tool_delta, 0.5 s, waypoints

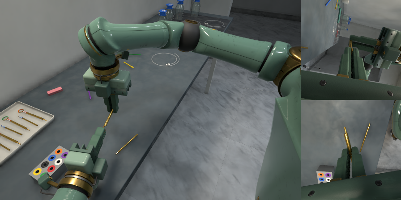R -110 381 405, 0 100 2, 98 1 -20, 6. L -130 390 316, 15 0 99, -1 -100 0, 3. Camera 517, 0 66 75, 100 0 0

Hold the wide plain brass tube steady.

R500500500500500500494 L499499509500500500497
